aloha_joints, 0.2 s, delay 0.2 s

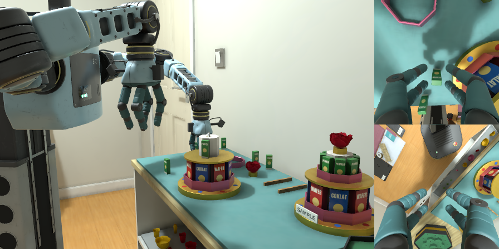R joints 98 66 -76 135 108 -103 3, 327 -202 277, 0 0 -100, 36 93 0, 35, tips 19 -26 131, 19 25 131, -19 26 131, -19 -26 131. L joints 101 56 -121 114 -93 68 -9, 423 235 77, -1 0 -100, 43 -90 0, 33, tips 18 24 131, 19 -25 131, -19 -25 131, -19 25 131. Torso joints 667. Base. Camera 503 -898 398, -11 98 -18, 99 11 -2
[1.768, 0.986, -2.114, 1.982, -1.620, 1.184, -0.149, 0.30, 0.018, 0.024, 0.131, 0.019, -0.025, 0.131, -0.019, -0.025, 0.131, -0.019, 0.025, 0.131, 1.718, 1.145, -1.324, 2.357, 1.885, -1.789, 0.055, 0.31, 0.019, -0.026, 0.131, 0.019, 0.025, 0.131, -0.019, 0.026, 0.131, -0.019, -0.026, 0.131, 0.667, 0.000, 0.000, 0.000]

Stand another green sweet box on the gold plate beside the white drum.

[1.744, 0.979, -2.122, 1.972, -1.642, 1.160, -0.144, 0.16, 0.018, 0.016, 0.131, 0.019, -0.017, 0.131, -0.019, -0.017, 0.131, -0.019, 0.018, 0.131, 1.718, 1.145, -1.324, 2.357, 1.885, -1.789, 0.054, 0.31, 0.019, -0.025, 0.131, 0.019, 0.025, 0.131, -0.019, 0.026, 0.131, -0.019, -0.025, 0.131, 0.667, 0.000, 0.000, 0.000]
